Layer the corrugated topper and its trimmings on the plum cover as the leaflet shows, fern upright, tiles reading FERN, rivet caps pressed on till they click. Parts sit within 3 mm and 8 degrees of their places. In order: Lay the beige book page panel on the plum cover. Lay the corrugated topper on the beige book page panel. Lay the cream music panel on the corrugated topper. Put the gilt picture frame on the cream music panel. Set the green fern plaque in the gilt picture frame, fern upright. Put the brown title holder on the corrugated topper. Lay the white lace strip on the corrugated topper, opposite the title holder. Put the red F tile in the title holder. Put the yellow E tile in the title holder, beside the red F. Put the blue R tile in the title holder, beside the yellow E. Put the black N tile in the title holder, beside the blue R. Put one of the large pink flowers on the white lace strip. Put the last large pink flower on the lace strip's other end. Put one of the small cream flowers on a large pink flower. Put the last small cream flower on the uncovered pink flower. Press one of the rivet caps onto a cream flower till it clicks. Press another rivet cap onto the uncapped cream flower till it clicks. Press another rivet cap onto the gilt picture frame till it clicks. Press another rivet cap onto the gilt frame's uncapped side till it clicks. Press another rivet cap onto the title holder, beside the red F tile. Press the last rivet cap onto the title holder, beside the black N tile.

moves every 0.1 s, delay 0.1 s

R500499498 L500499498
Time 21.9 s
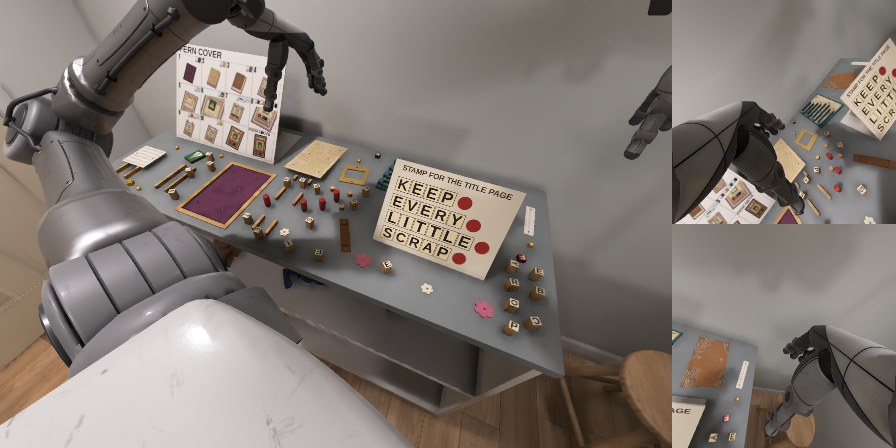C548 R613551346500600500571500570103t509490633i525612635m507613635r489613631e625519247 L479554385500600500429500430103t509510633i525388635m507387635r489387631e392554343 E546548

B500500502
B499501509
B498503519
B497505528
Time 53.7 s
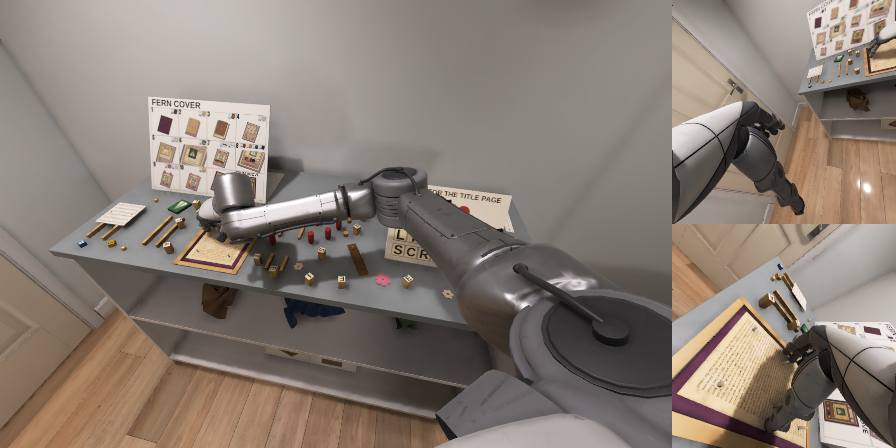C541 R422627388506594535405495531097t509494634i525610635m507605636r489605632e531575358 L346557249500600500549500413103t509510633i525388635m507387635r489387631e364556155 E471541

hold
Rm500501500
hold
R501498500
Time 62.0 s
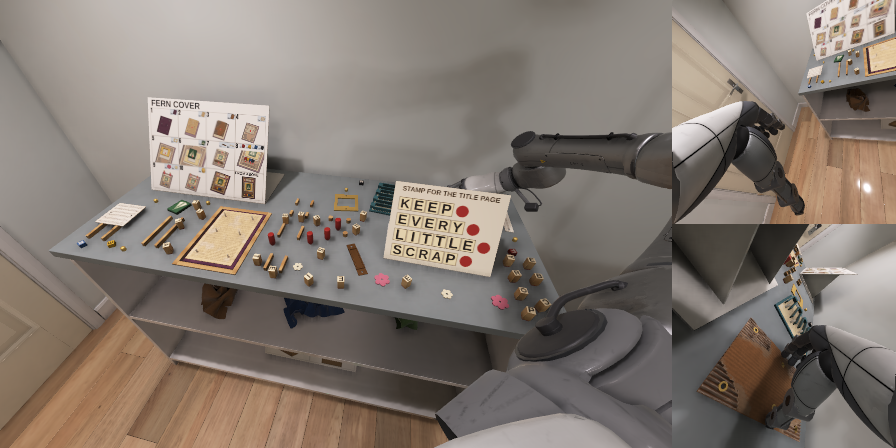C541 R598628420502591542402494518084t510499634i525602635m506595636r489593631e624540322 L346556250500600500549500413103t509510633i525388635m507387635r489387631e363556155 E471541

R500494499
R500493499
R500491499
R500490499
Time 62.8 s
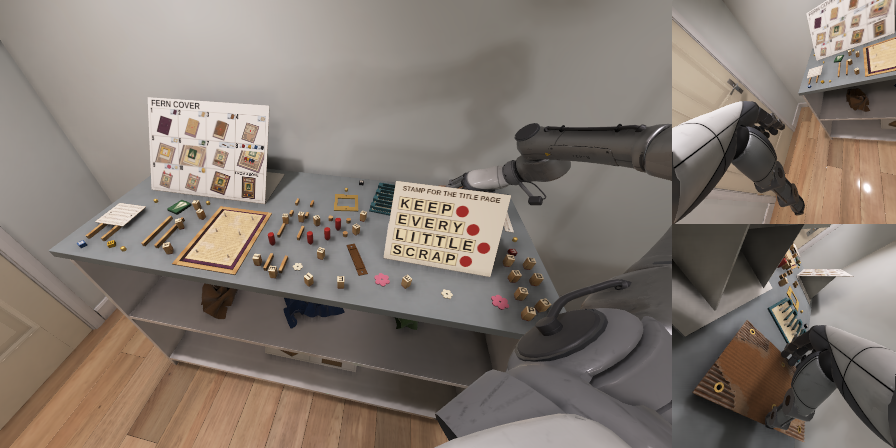C541 R598622420502591542402494517084t510499634i526602635m506595636r489593631e625537321 L346556250500600500549500413103t509510633i525388635m507387635r489387631e363556155 E471541

R500486500
R497472500
R485461501
R469460503
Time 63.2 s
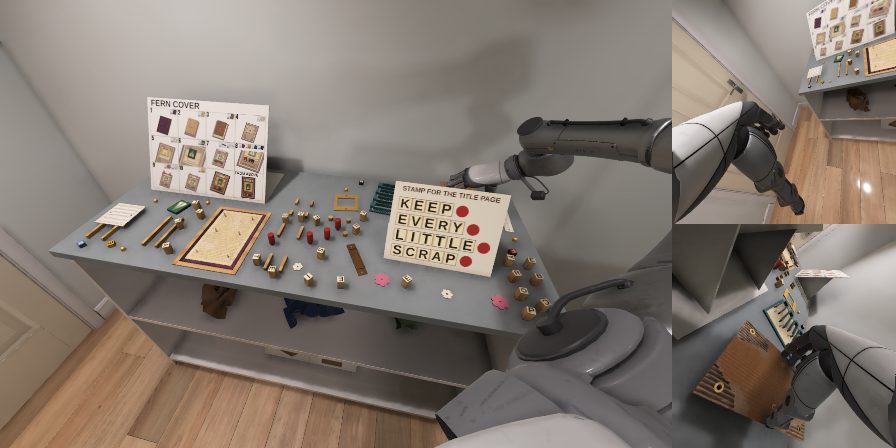C541 R598617420502591542402494517084t510499634i526602635m506595636r489593631e625534320 L346556250500600500549500413103t509510633i525388635m507387635r489387631e363556154 E471541

R453470507499501500500
R442484509
R437494510500501500500
R435498510500501500500
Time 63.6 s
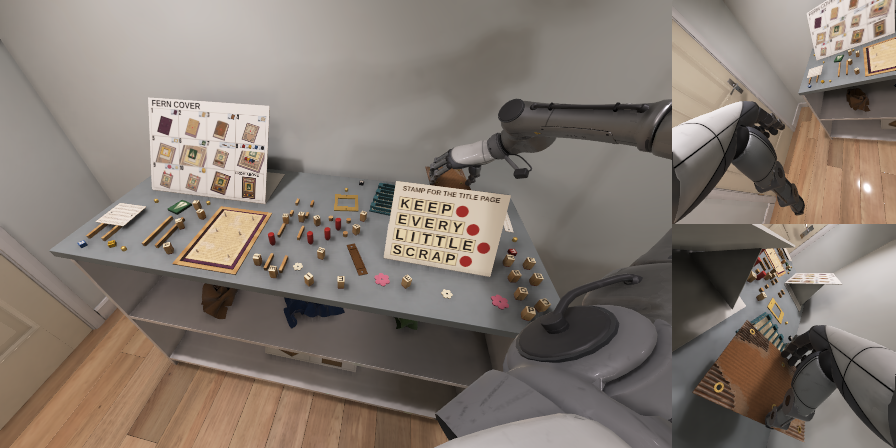C541 R577605424503591541402494519084t510499634i526602635m506595636r489592631e623533323 L346557250500600500549500413103t509510633i525388635m507387635r489387631e363556155 E471541

R435499510e484517525
R434499510500501501500e481517526
R435498510500502501500e477518529
R435500509
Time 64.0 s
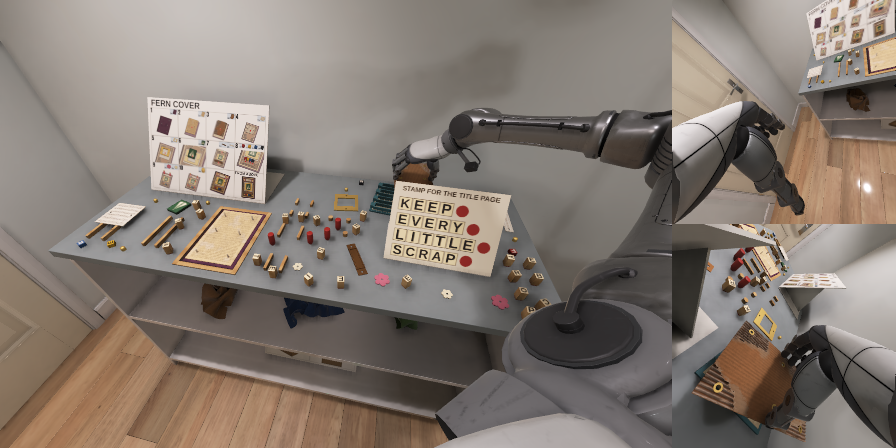C541 R553605427503592540402495520084t510499634i526602635m506595636r489592631e617538330 L346556250500600500549500413103t509510633i525388635m507387635r489387631e363556155 E471541

R435500509500501500500
R435500508500501500500
R435499504500502500500
R435500498499502501500
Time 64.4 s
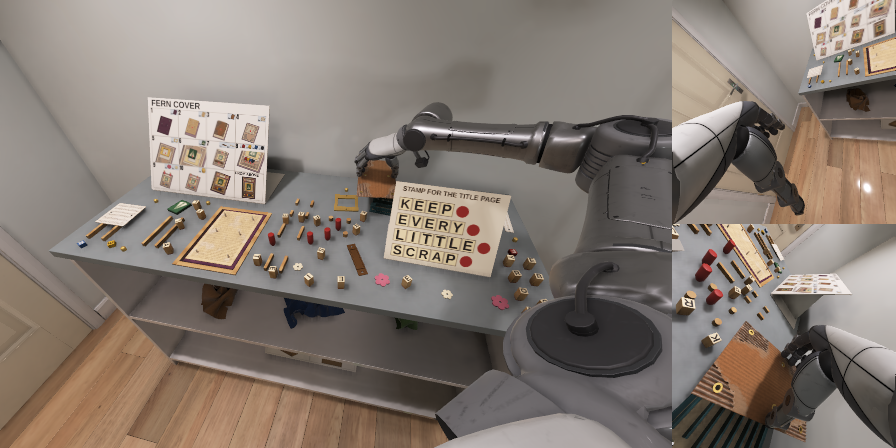C541 R526605431504592538403495522084t510499634i526602635m506595636r489592631e605546343 L346557249500600500549500413103t509510633i525388635m507387635r489387631e363556154 E471541

R437500489
R438500482500501500500
R440500476500502500500e467513517
R441499472499502501500
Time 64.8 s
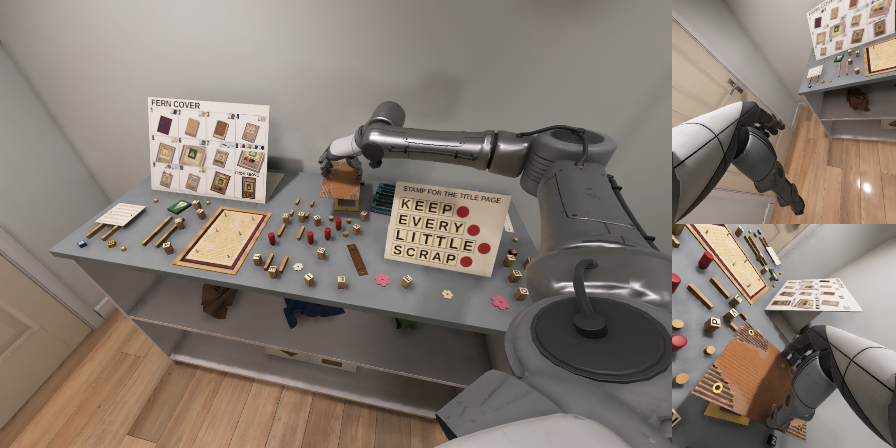C541 R499605428505593537403495525084t510499634i526602635m506595636r489592631e592554351 L346557249500600500549500413103t509510633i525388635m507387635r489387631e364556154 E471541

R442499470
R442499469499501501500
R443500469
R443499470499501500500
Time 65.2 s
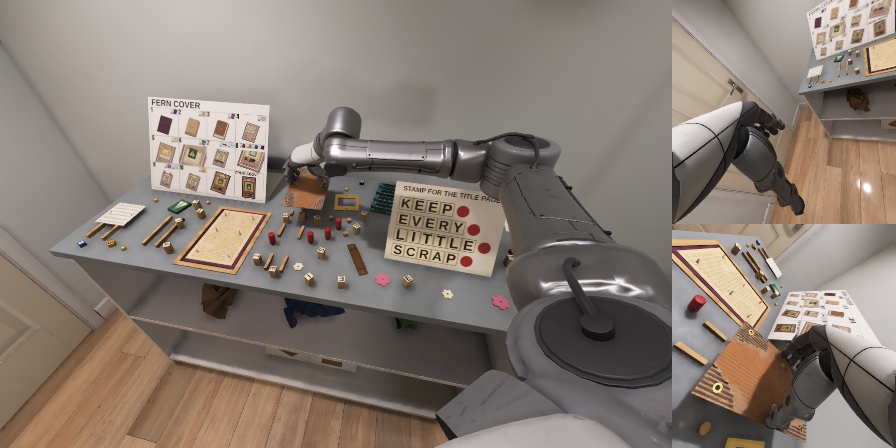C541 R475605416505593535404495527084t510499634i526602635m506595636r489592631e577559357 L346556249500600500549500413103t509510633i525388635m507387635r489387631e364556154 E471541

R443499470e451509510
R443499470500501500500e448507508
R443499470500501501500
R443500470499501501500
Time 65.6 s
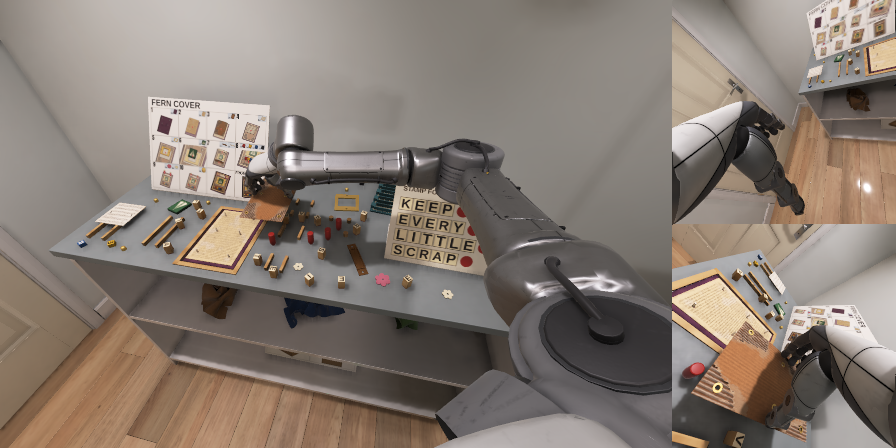C541 R451605403507594534404496529084t510499634i526602635m506595636r489592631e558563361 L346557249500600500549500413103t509510633i525388635m507387635r489387631e364556154 E471541

R445506471
R450512473
R463522479
R479528487e477518493
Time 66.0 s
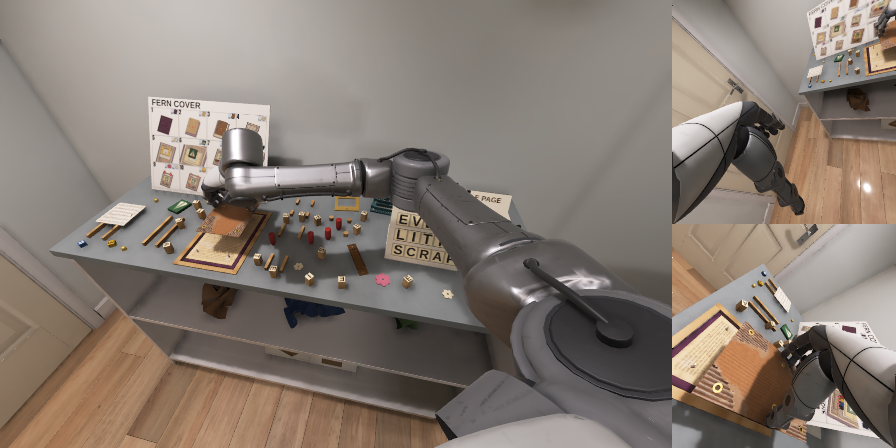C541 R427608391507594532405496530084t510499634i526602635m506595636r489592631e536568360 L346557249500600500549500413103t509510633i525388635m507387635r489387631e364556155 E471541

R493526495e490514495
R499518499
R502510500
R501504499
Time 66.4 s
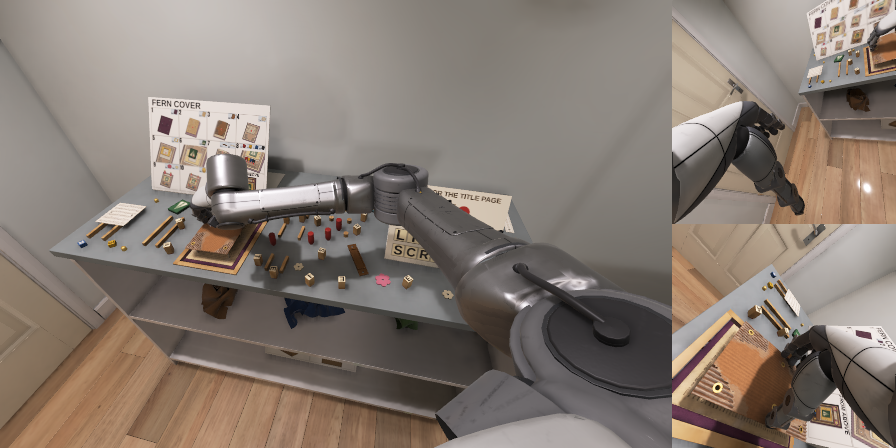C541 R421618388507594533405496530084t510499634i526602635m506595636r489592631e531574358 L346557249500600500549500413103t509510633i525388635m507387635r489387631e364556154 E471541

R501500499
hold
R502499500500501500500
hold
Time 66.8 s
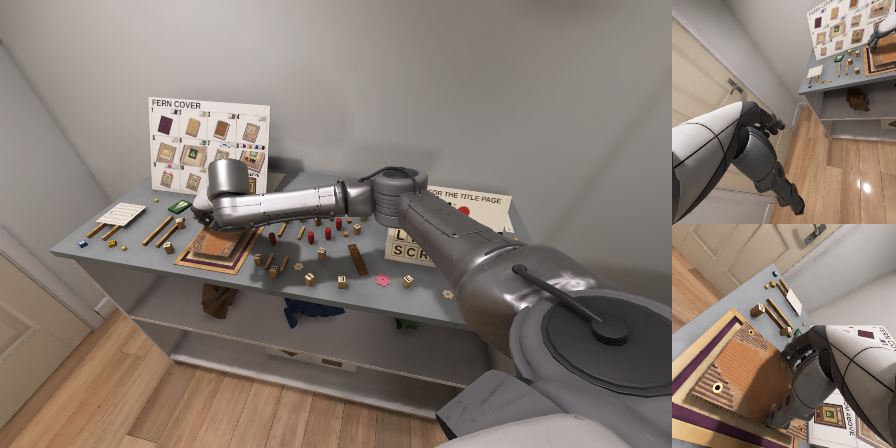C541 R421620388506594533405496530084t510499634i526602635m506595636r489592631e531575358 L346557249500600500549500413103t509510633i525388635m507387635r489387631e364556154 E471541

hold
hold
hold
R502499500
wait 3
R502502500499500501500
R502505501497500502500
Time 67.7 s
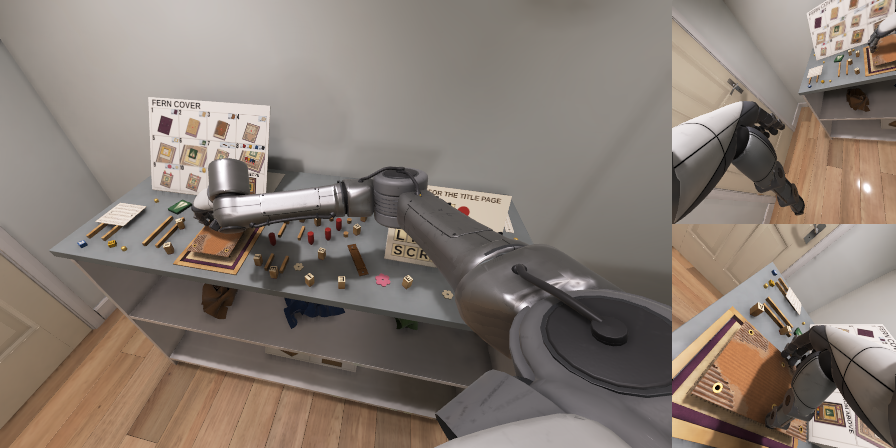C541 R422620388507594533405496531084t510499634i526602635m506595636r489592631e531575358 L346557249500600500549500413103t509510633i525388635m507387635r489387631e364556154 E471541

R502505501
R502503500
R501502499
R501502499
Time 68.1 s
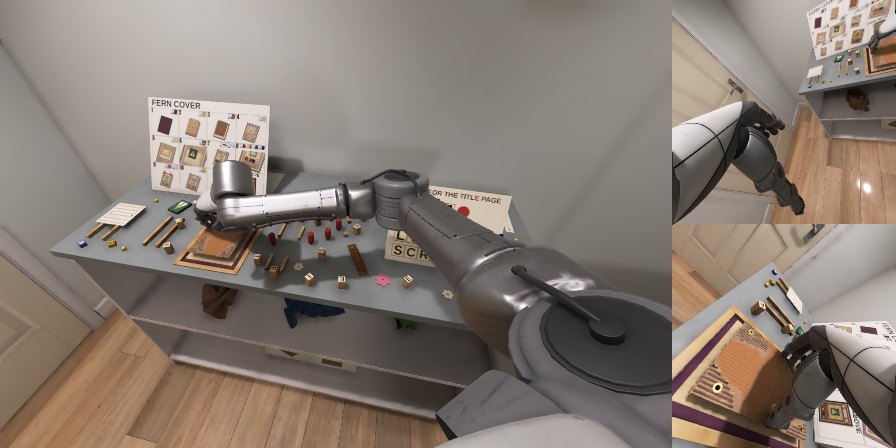C541 R422622388505595530405495531084t510499634i526602635m506595636r489592631e532576358 L346557249500600500549500413103t509510633i525388635m507387635r489387631e364556154 E471541

R501503500
R501504500
R501504500
R501504499
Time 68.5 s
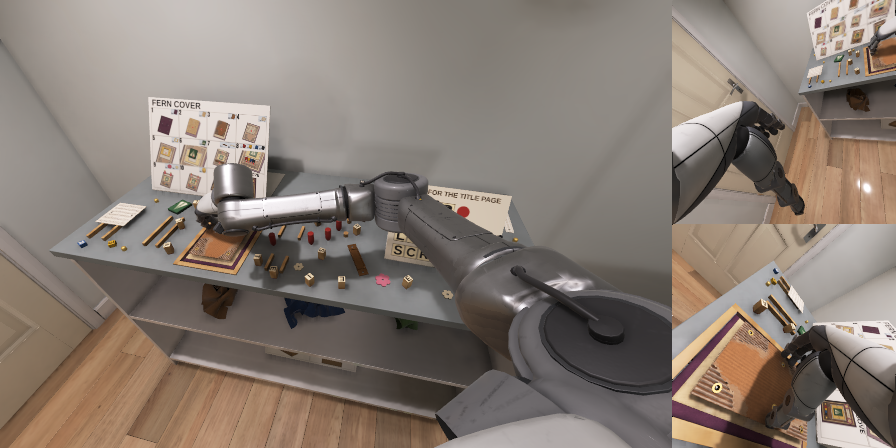C541 R422624388505595530405495531084t510499634i526602635m506595636r489592631e531577357 L346557249500600500549500413103t509510633i525388635m507387635r489387631e364556154 E471541

R501504499
R501504499
R502502500
hold
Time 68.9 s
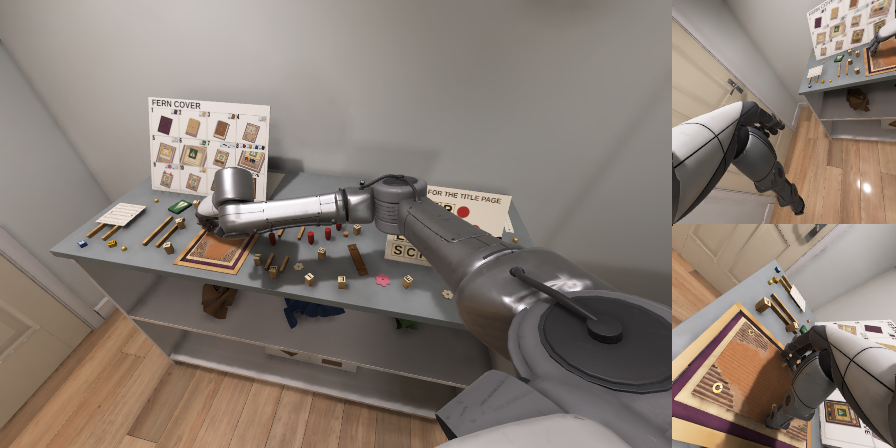C541 R421626388505595530405495531084t510499634i526602635m506595636r489592631e531578357 L346557249500600500549500413103t509510633i525388635m507387635r489387631e364556154 E471541

hold
hold
Rt500507501i499494501m500501500r500501500
Rt500503500i499498501m500505500r500507500
Rt500499500i499502500m500509500r500512500
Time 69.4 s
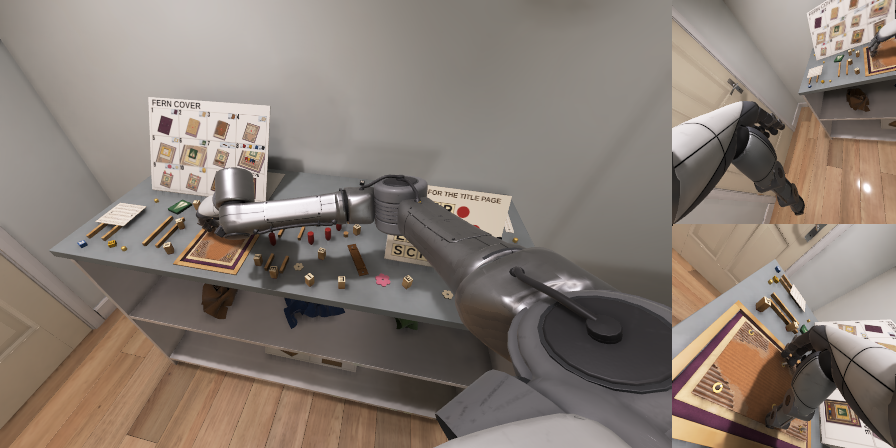C541 R422626388505595530405495531084t510499634i525603636m506597636r489595632e531579357 L346557249500600500549500413103t509510633i525388635m507387635r489387631e364556154 E471541

Rt500497500i500503500m500509500r500512500
Rt499496500i500504500
Rt500498500i500502500
R501498499
R501496499
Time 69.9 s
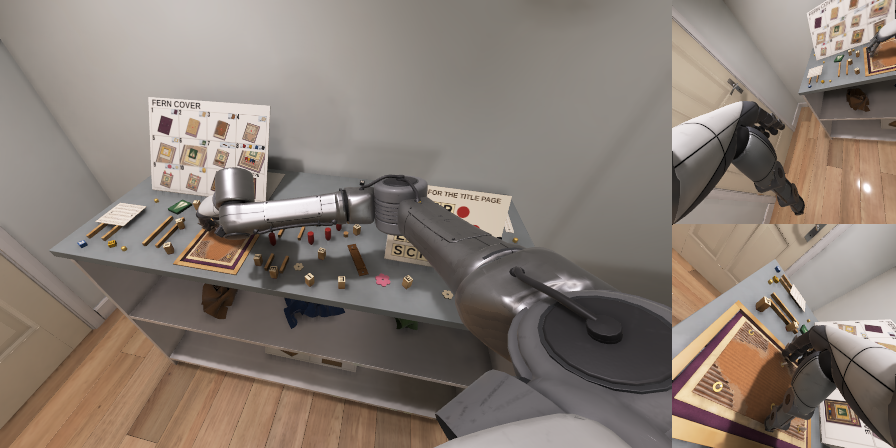C541 R422626388505595530405495531094t510496634i525607636m507606636r489606632e531579357 L346557249500600500549500413103t509510633i525388635m507387635r489387631e364556154 E471541

R501492500
R501488500
R501483499
R501476499
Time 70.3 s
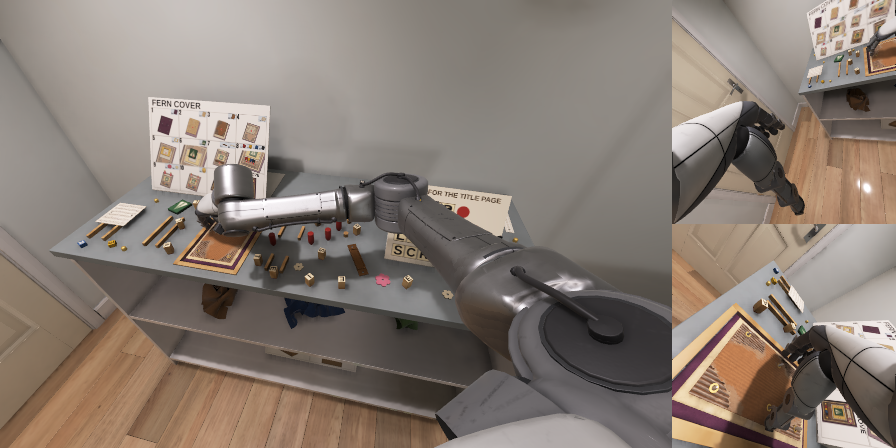C541 R422623388505595530405495531093t510496634i525606636m507606636r489606632e531577357 L346557249500600500549500413103t509510633i525388635m507387635r489387631e364556154 E471541

R501469500
R502464500
R501469500e497478505
R501484499e497489502
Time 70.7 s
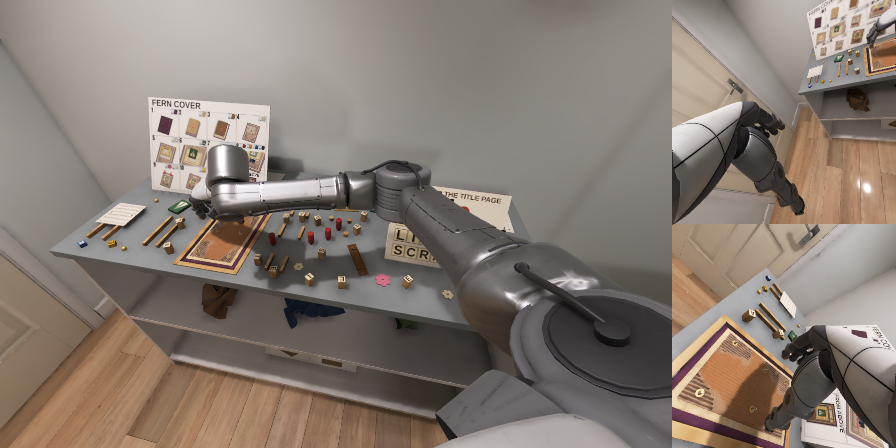C541 R422611388505595531405495531093t510496634i525606636m507606636r489606632e531571359 L346557249500600500549500413103t509510633i525388635m507387635r489387631e364556154 E471541

Re499498500
hold
hold
hold
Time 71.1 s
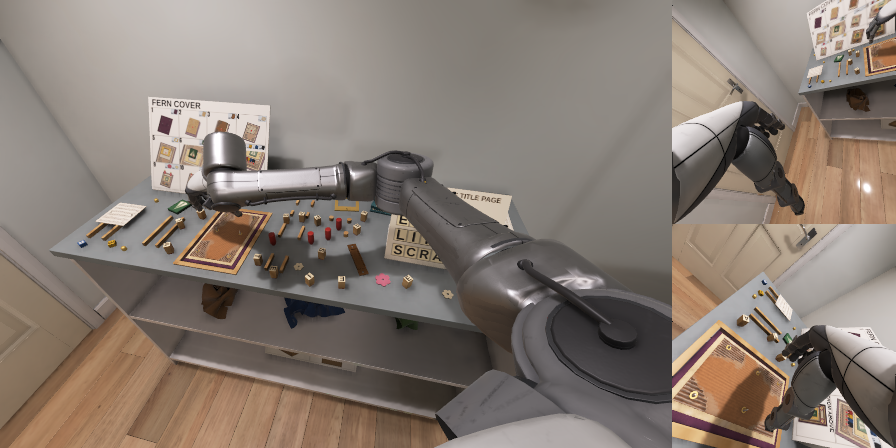C541 R422607388505595530405495531093t510496634i525606636m507606636r489606632e531568360 L346557249500600500549500413103t509510633i525388635m507387635r489387631e364556154 E471541

hold
B502504500
B505511500
B509520500
B513528500
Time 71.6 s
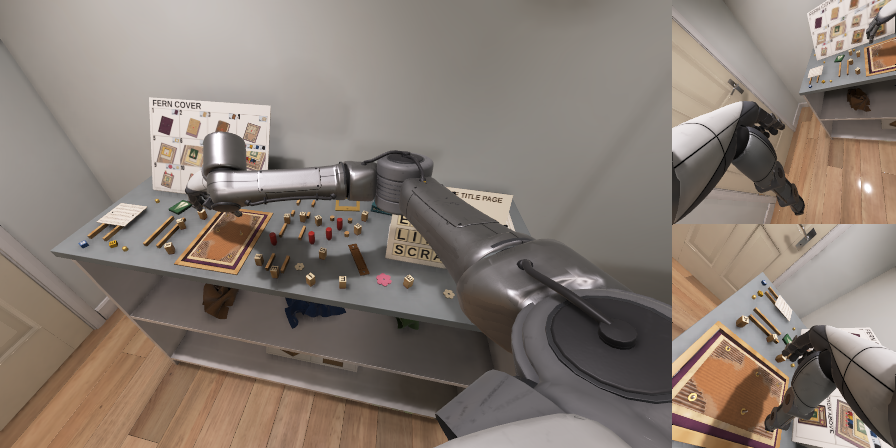C541 R421607388505595530405495531093t510496634i525606636m506606636r489606632e530568360 L346556249500600500549500413103t509510633i525388635m507387635r489387631e363556154 E471541

B517535499
B520542499
B522548500
B524554500
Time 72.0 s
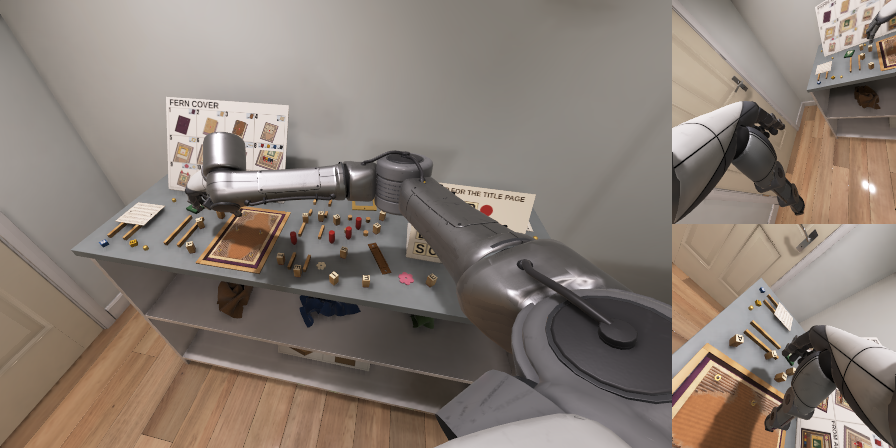C541 R421608388505595530405495531093t510496634i525606636m506606636r489606632e531568360 L346557249500600500549500413103t509510633i525388635m507387635r489387631e364556154 E471541

B527558499
B529562499
B530564500
B530566500
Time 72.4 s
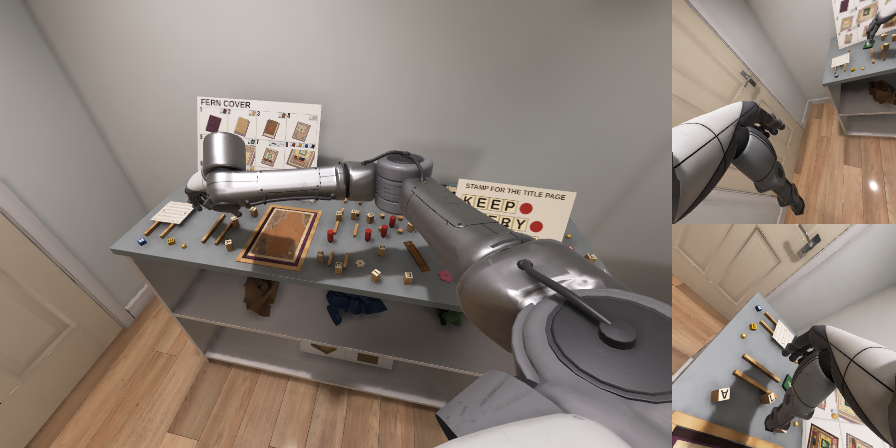C541 R421607388505595530405495531093t510496634i525606636m507606636r489606632e531568360 L346557249500600500549500413103t509510633i525388635m507387635r489387631e364556155 E471541

B530566499
B530565499
B530563500
B528561500
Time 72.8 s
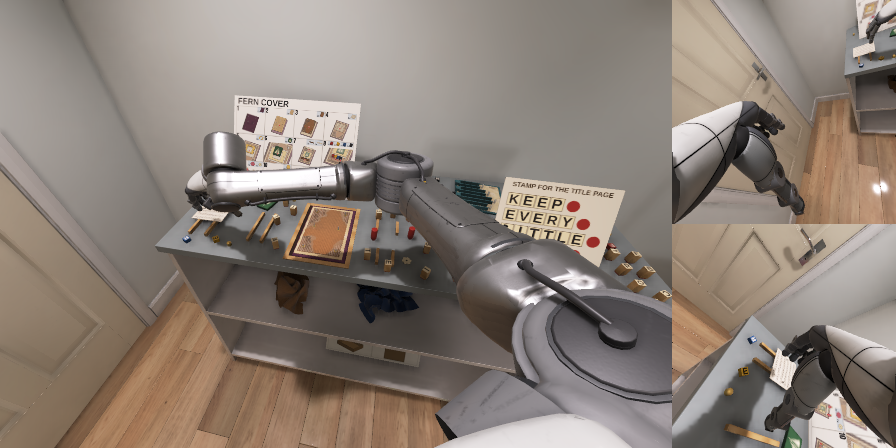C541 R422607388505595530405495531093t510496634i525606636m507606636r489606632e532568360 L346557249500600500549500413103t509510633i525388635m507387635r489387631e364556155 E471541

B526557499
B524552499
B522546500
B518539500
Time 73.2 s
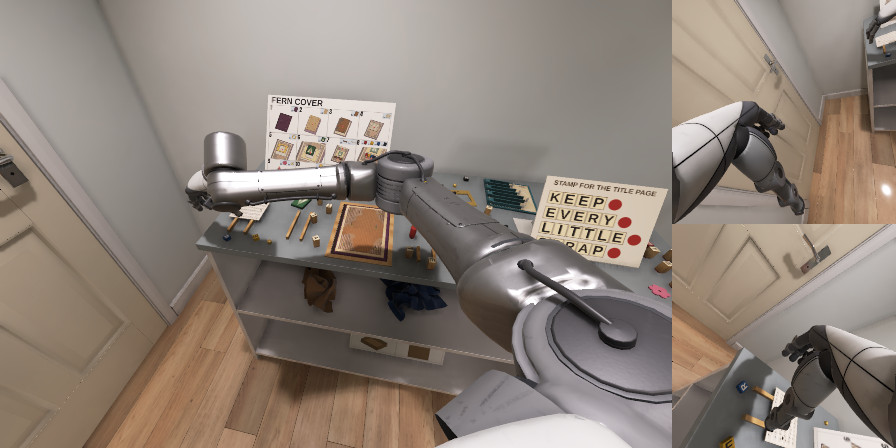C541 R422608388505595530405495531093t510496634i525606636m507606636r489606632e532568360 L346557249501600500549500413103t509510633i525388635m507387635r489387631e365556155 E471541

B515532500
B511524500
B508517500
B504508500
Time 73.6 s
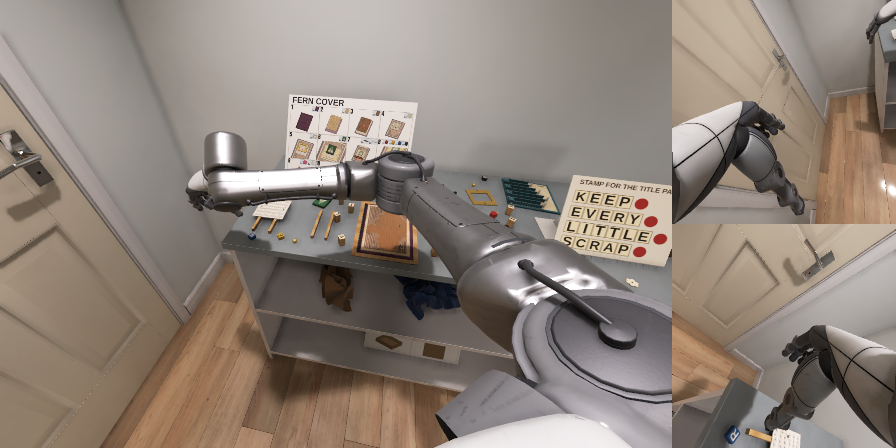C541 R422608388505595530405495531093t510496634i525606636m506606636r489606632e533568360 L347557249500600500549500413103t509510633i525388635m507387635r489387631e365556155 E471541

hold
hold
hold
hold
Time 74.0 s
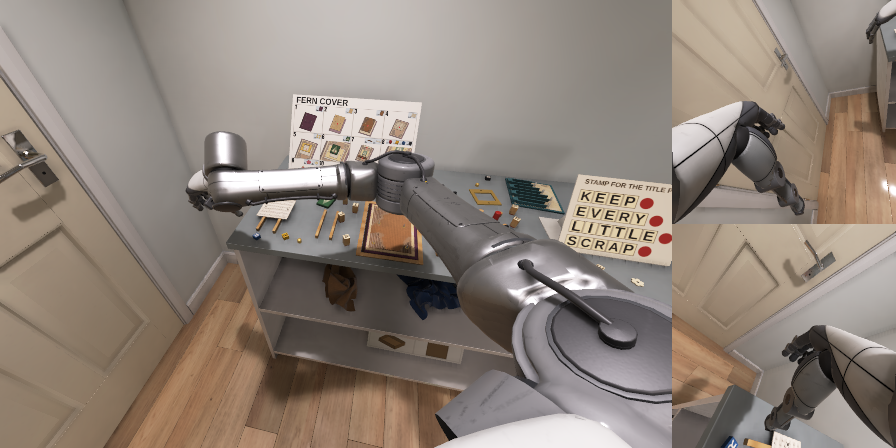C541 R422607388505595530405495531093t510496634i525606636m506606636r489606632e532568360 L347556249500600500549500413103t509510633i525388635m507387635r489387631e364556155 E471541

hold
hold
hold
hold
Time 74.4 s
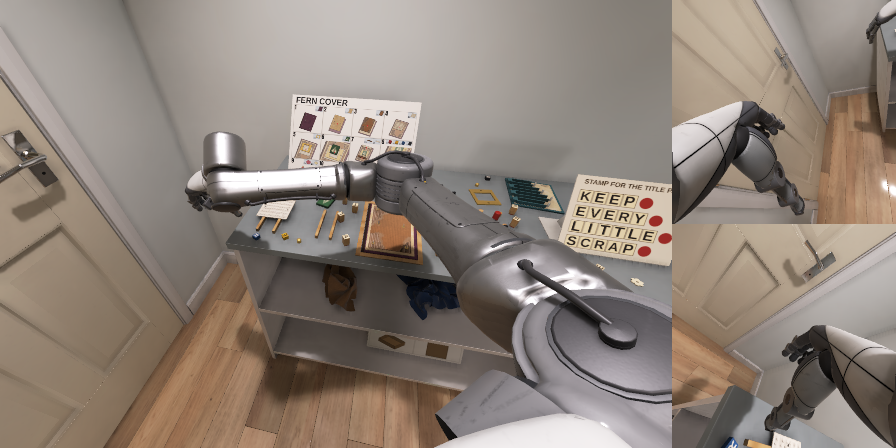C541 R422608388505595530405495531093t510496634i525606636m507606636r489606632e532568360 L346557249501600500549500413103t509510633i525388635m507387635r489387631e364556155 E471541

Ri500501500
Rt500498500i500502500m500502500r499490500
Rt499496500i501504500m500504500r499461490
Rt499495499i501505500m500506500r500439459
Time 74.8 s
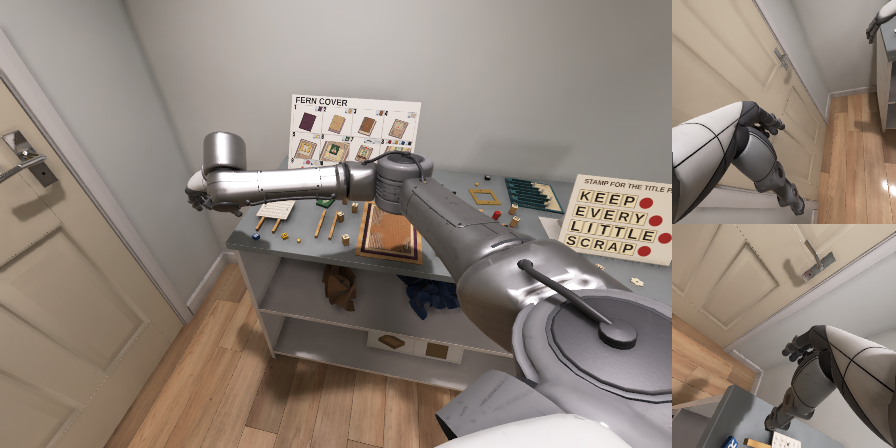C541 R422607388505595530405495531095t510496634i525607636m507606636r489604632e531568360 L346557249500600500549500413103t509510633i525388635m507387635r489387631e364556154 E471541

Rt499496499m500505500r501454448
Rr502481455
hold
Rr500500492
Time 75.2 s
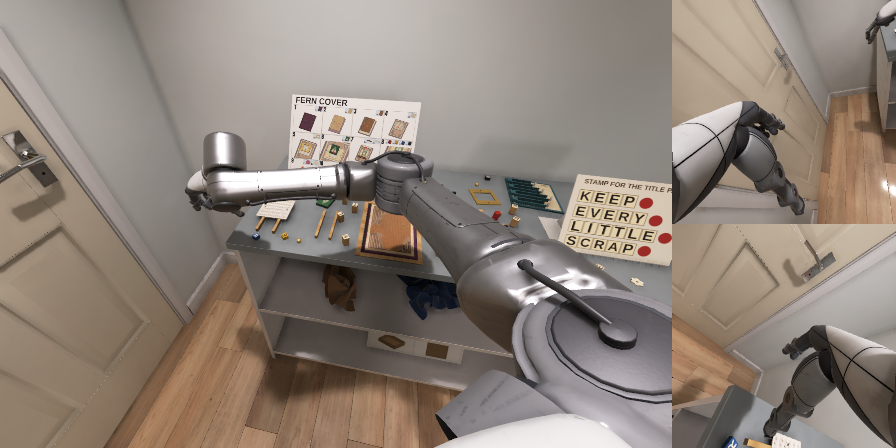C541 R422607388505595530405495531103t509490633i526611635m507612636r489544580e531568360 L346557249500600500549500413103t509510633i525388635m507387635r489387631e364556154 E471541

Rt500503501
R507500506499503500500t501506501i500498500m500496500r500500499
R515502514497506501500t501509501i500494500m500492500
R521503520494514503500i500492500m500490500
